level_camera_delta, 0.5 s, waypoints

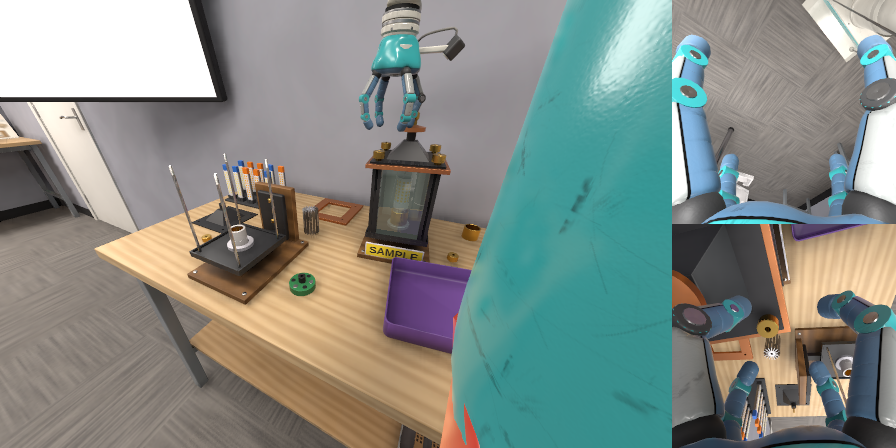R 104 34 470, 0 100 1, -96 0 -27, 69, tips 0 -41 123, 42 0 123, 0 41 123, -42 0 123. L -352 -28 -247, -1 100 0, 58 1 81, 126, tips 0 73 123, 73 0 123, 0 -73 123, -73 0 123. Base. Head -54 29. Camera 1123, 0 48 88, 100 0 0

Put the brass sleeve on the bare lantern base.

R574444561500528500491t500504500i495500500m500495500r505500500 L500500500 B501500500 E500500
